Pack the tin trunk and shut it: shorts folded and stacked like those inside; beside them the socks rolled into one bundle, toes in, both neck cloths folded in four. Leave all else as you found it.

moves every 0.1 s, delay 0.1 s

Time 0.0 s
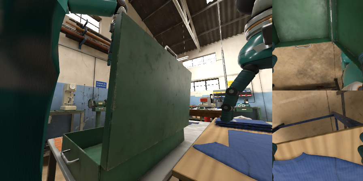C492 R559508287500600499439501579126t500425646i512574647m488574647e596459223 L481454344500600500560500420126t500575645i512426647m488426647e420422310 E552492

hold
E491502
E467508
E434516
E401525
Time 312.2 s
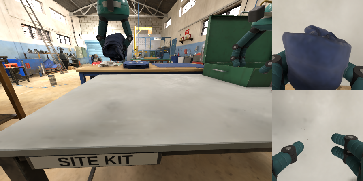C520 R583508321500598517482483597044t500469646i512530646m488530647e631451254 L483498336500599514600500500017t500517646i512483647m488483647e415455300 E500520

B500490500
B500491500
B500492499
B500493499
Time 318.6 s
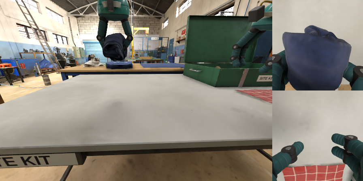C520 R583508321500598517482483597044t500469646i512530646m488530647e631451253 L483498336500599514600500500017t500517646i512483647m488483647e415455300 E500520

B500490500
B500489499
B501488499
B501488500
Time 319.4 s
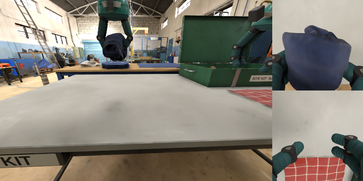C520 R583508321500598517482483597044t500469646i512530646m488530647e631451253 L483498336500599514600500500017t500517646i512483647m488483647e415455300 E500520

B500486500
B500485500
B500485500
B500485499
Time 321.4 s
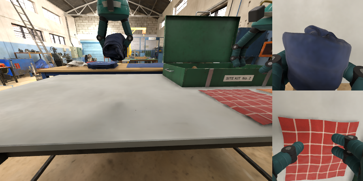C520 R583508321500598517482483597044t500469646i512530646m488530647e630451253 L483498336500599514600500500017t500517646i512483647m488483647e414455300 E500520

B500482499
B500482500
B500483500
B501483500
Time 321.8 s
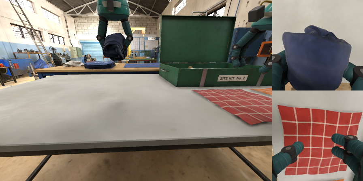C520 R583508321500598517482483597044t500469646i512530646m488530647e630451253 L483498336500599514600500500017t500517646i512483647m488483647e414455300 E500520

B501483500
B500483500
B500483500
B500483499
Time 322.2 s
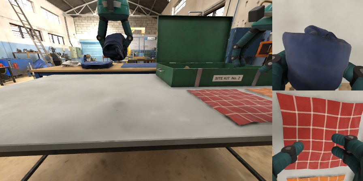C520 R583508321500599517482483597044t500469646i512530646m488530647e630451253 L483498336500599514600500500017t500517646i512483647m488483647e414455300 E500520

B500483499
B500484500
B500485500
B500485500
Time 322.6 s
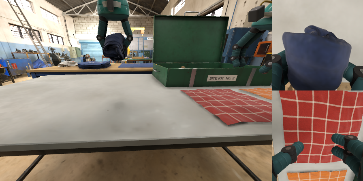C520 R583508321500598517482483597044t500469646i512530646m488530647e630451253 L483498336500599514600500500017t500517646i512483647m488483647e414455300 E500520

B500485500
B500485500
B500486500
B500486500
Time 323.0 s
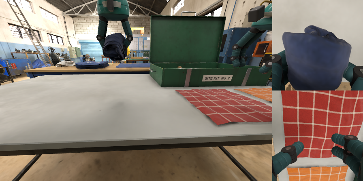C520 R583508321500598517482483597044t500469646i512530646m488530647e631451253 L483498336500599514600500500017t500517646i512483647m488483647e415455300 E500520

B500486500
B500487499
B500488499
B501488500
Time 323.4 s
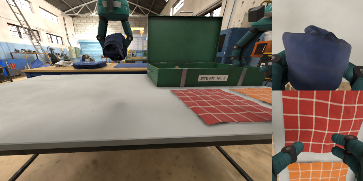C520 R583508321500598517482483597044t500469646i512530646m488530647e631451253 L483498336500599514600500500017t500517646i512483647m488483647e415455300 E500520

B501489500
B500489500
B500490500
B500490500
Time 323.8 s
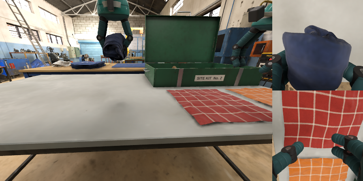C520 R583508321500599517482483597044t500469646i512530646m488530647e631451253 L483498336500599514600500500017t500517646i512483647m488483647e415455300 E500520

B500491500
B500492500
B500492500
B500493500
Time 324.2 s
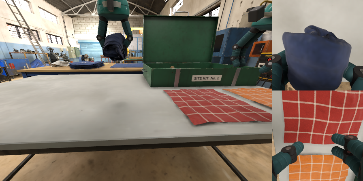C520 R583508321500598517482483597044t500469646i512530646m488530647e631451253 L483498336500599514600500500017t500517646i512483647m488483647e415455300 E500520

B500494500
B500494500
B500494500
B500495500
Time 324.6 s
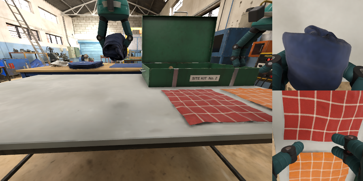C520 R583508321500598517482483597044t500469646i512530646m488530647e631451253 L483498336500599514600500500017t500517646i512483647m488483647e415455300 E500520

B500496500
B500497500
B500498500
hold
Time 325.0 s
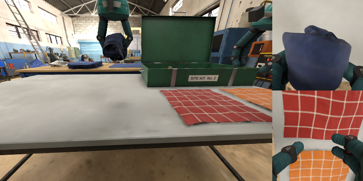C520 R583508321500598517482483597044t500469646i512530646m488530647e631451253 L483498336500599514600500500017t500517646i512483647m488483647e415455300 E500520

B500499500
hold
hold
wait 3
B500499500
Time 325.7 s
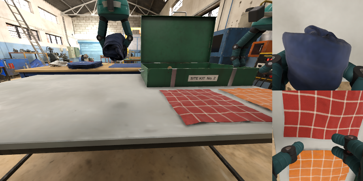C520 R583508321500598517482483597044t500469646i512530646m488530647e631451253 L483498336500599514600500500017t500517646i512483647m488483647e415455300 E500520

B501497500
B502495500
B502494501
B502493501
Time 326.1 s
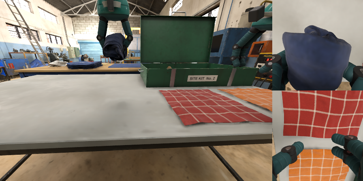C520 R583508321500598517482483597044t500469646i512530646m488530647e631451253 L483498336500599514600500500017t500517646i512483647m488483647e415455300 E500520

B502492500
B503492500
B503491501
B503490501
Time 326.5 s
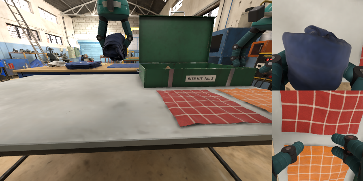C520 R583508321500598517482483597044t500469646i512530646m488530647e631451253 L483498336500599514600500500017t500517646i512483647m488483647e415455300 E500520

B503490501
B503491500
B503491500
B503491501
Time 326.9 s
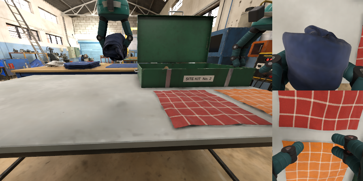C520 R583508321500598517482483597044t500469646i512530646m488530647e631451253 L483498336500599514600500500017t500517646i512483647m488483647e415455300 E500520

B503492501
B502493500
B502495500
B501496500
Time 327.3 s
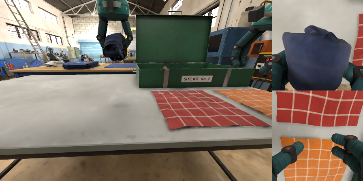C520 R583508321500599517482483597044t500469646i512530646m488530647e631451253 L483498336500599514600500500017t500517646i512483647m488483647e415455300 E500520

hold
hold
B501499501
B501498501
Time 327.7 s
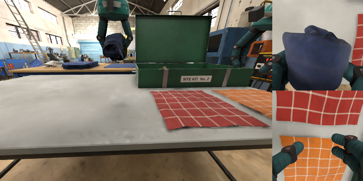C520 R583508321500598517482483597044t500469646i512530646m488530647e631451253 L483498336500599514600500500017t500517646i512483647m488483647e415455300 E500520

B501496500
B502495500
B502493500
B502492501
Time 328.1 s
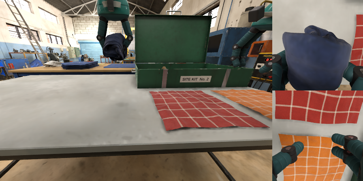C520 R583508321500598517482483597044t500469646i512530646m488530647e631451253 L483498336500599514600500500017t500517646i512483647m488483647e415455300 E500520

B503492501
B503491501
B503491500
B503490500
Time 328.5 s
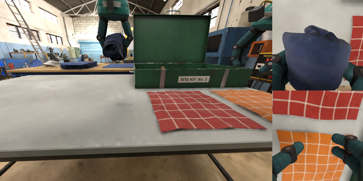C520 R583508321500599517482483597044t500469646i512530646m488530647e631451253 L483498336500599514600500500017t500517646i512483647m488483647e415455300 E500520

B503490501
B503491501
B503491501
B503492500
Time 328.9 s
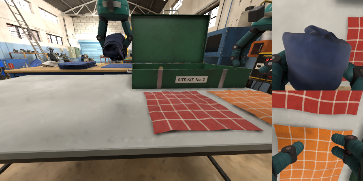C520 R583508321500598517482483597044t500469646i512530646m488530647e631451253 L483498336500599514600500500017t500517646i512483647m488483647e415455300 E500520

B503493500
B502494500
B501495501
B501497501
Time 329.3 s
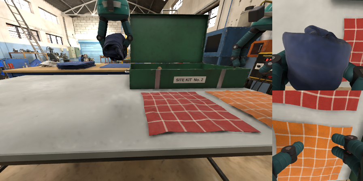C520 R583508321500599517482483597044t500469646i512530646m488530647e631451253 L483498336500599514600500500017t500517646i512483647m488483647e415455300 E500520

hold
B500499500
B500498500
B501497500
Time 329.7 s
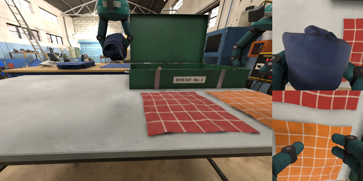C520 R583508321500599517482483597044t500469646i512530646m488530647e631451253 L483498336500599514600500500017t500517646i512483647m488483647e416455300 E500520

B502496500
B502494500
B502493500
B503492501
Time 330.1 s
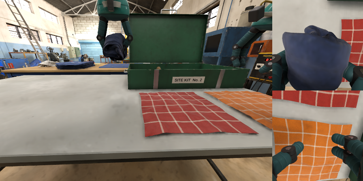C520 R583508321500599517482483597044t500469646i512530646m488530647e631451253 L483498336500599514600500500017t500517646i512483647m488483647e415455300 E500520

B503491501
B503490501
B503490500
B503490500
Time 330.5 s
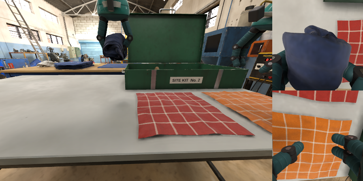C520 R583508321500598517482483597044t500469646i512530646m488530647e631451253 L483498336500599514600500500017t500517646i512483647m488483647e415455300 E500520

B503491501
B503491501
B503492500
B503492500
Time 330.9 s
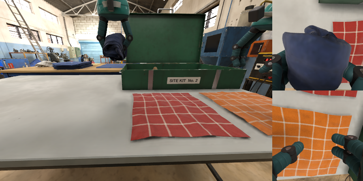C520 R583508321500598517482483597044t500469646i512530646m488530647e631451253 L483498336500599514600500500017t500517646i512483647m488483647e415455300 E500520

B502493501
B501495501
B501497500
B501498500
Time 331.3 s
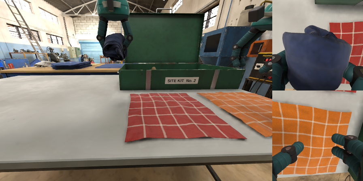C520 R583508321500599517482483597044t500469646i512530646m488530647e631451253 L483498336500599514600500500017t500517646i512483647m488483647e415455300 E500520

hold
B500499500
B501498500
B501496500
